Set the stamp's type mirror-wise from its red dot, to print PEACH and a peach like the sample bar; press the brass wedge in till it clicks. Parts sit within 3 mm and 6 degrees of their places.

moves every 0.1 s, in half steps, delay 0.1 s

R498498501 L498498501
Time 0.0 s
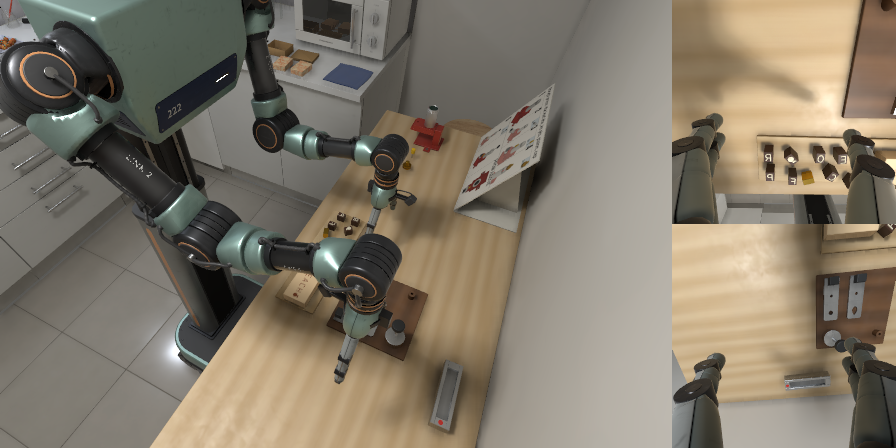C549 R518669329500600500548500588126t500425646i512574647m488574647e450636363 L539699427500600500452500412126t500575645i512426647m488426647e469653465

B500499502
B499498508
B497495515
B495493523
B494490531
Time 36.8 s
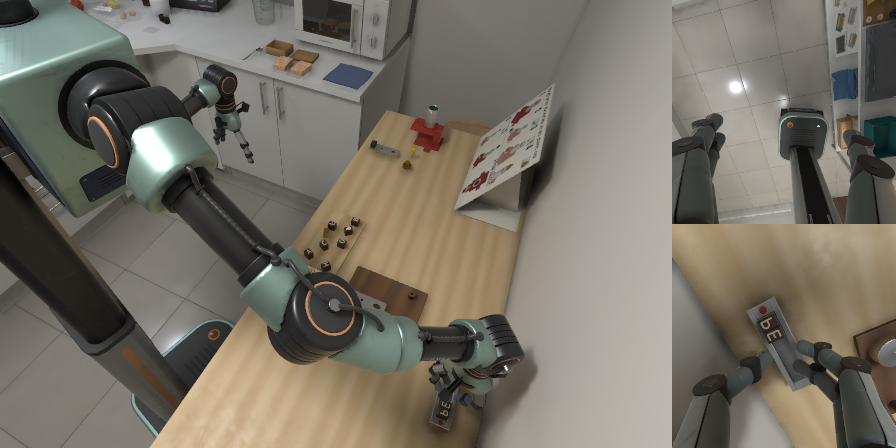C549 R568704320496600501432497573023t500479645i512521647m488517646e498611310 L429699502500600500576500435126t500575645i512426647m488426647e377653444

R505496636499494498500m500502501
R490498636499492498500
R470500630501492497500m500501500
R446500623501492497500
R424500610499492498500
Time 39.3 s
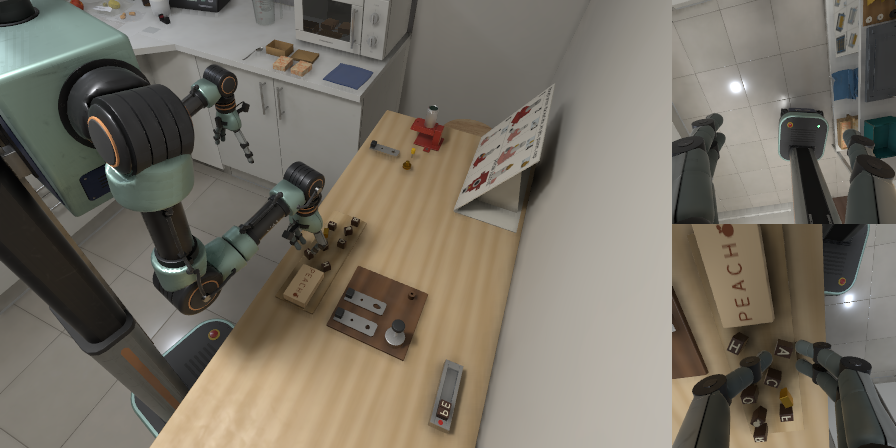C549 R490707411500600500415500552025t500478645i512520647m488520647e439656351 L429699503500600500576500435126t500575645i512426647m488426647e377653443

R502528495500492500500
R500530496
R499522496t500504500i500495500m500496500
R499512498t500505500i500494500m500495500
R499504498502500499500i500494500m500495500
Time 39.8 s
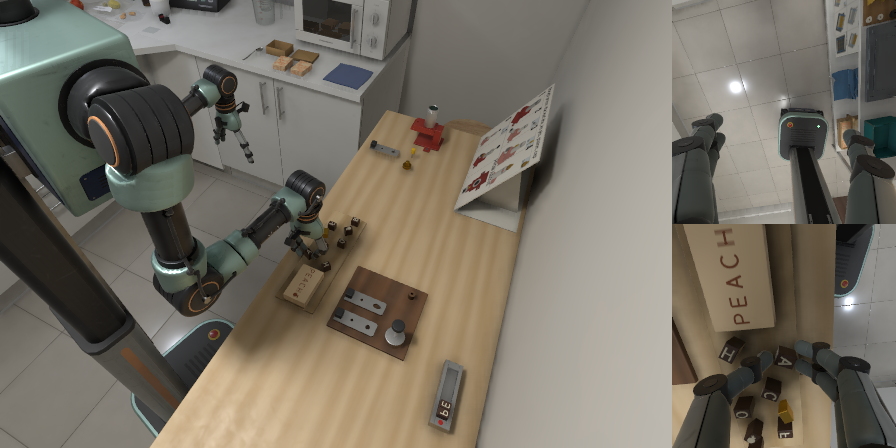C549 R491712411500600499413500549023t500479645i512520647m488520647e439656350 L429699503500600500576500435126t500575645i512426647m488426647e377653443

Rt500505500i500495500m500495500
Rt500503499i500497499m500497499
Rt500507497i500496497m500494497
Rt500510495i500494496m500491496
R497496499i500495498
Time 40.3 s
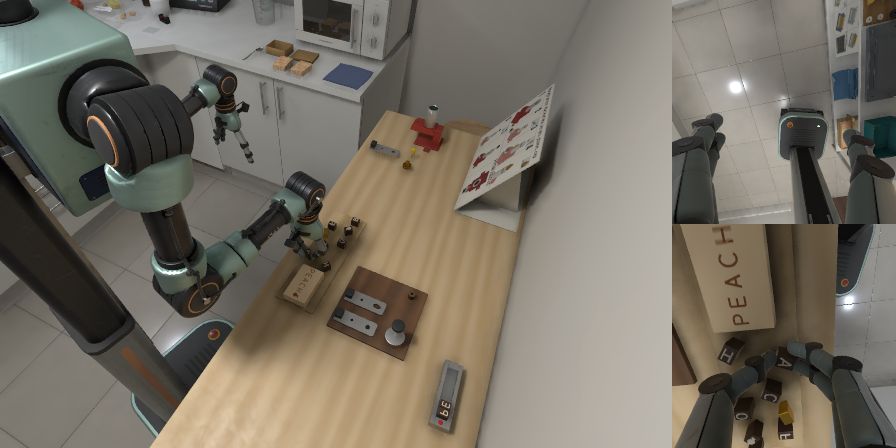C549 R491713410500600500413500549013t500484645i512511645m488517647e439656350 L429699503500600500576500435126t500575645i512426647m488426647e377653443

R497476499t500508497i500496499m500489496
R503456497500502500500
R527448483500518500500m500488496
R555452465500540500500
R585458444500560500500
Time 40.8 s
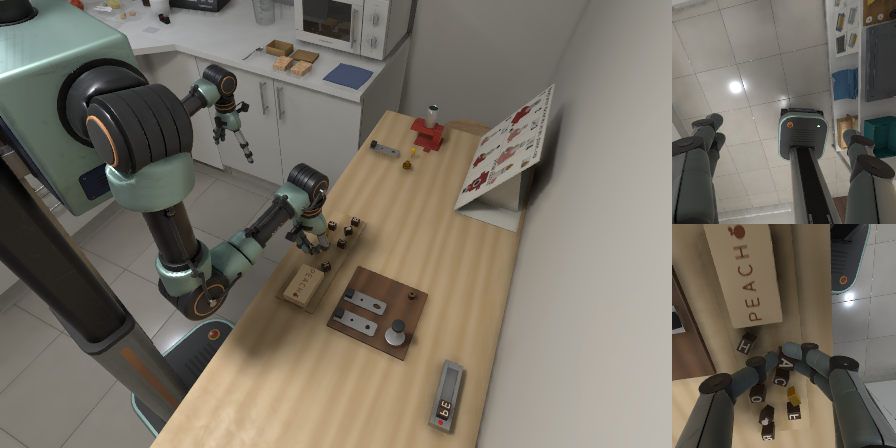C549 R493706409500600500415500553009t500485644i512506643m488518647e442656348 L429699503500600500576500435126t500575645i512426647m488426647e377653443

R602464431500572500500
R608468424499578498500
R605470423499582498500
R602472420501584497500
R599474415501584497500
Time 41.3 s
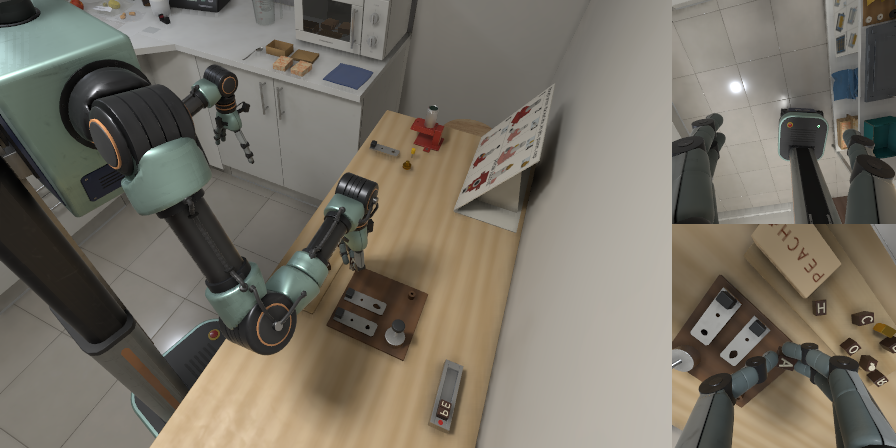C549 R522696390501600499471501596009t500485644i512506643m488518647e475644326 L429699503500600500576500435126t500575645i512426647m488426647e377653443

R597476414501584497500
R597476414501584497500
R597478409501586497500
R592484407503586497500
R584492397502586495500
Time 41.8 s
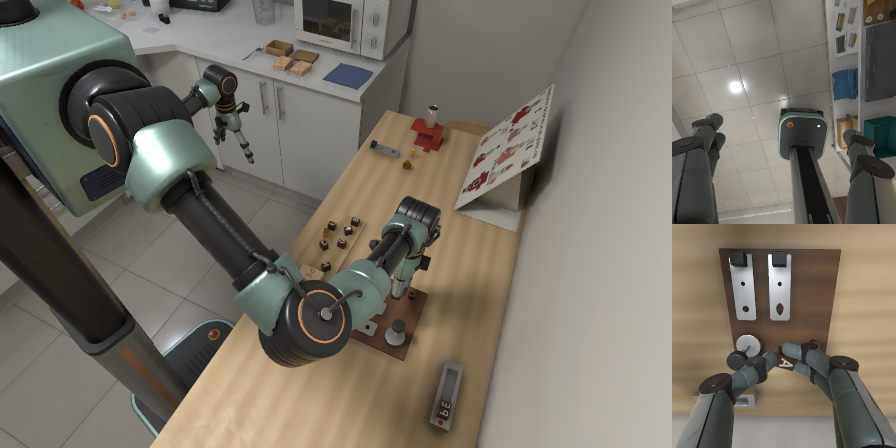C549 R548691367502600498546500589009t500485644i512506643m488518647e495616310 L429699503500600500576500435126t500575645i512426647m488426647e377653443

R572502389500584496500
R556516383501580497500
R541526382503576497500
R527532386502568495500
R515534397500558496500
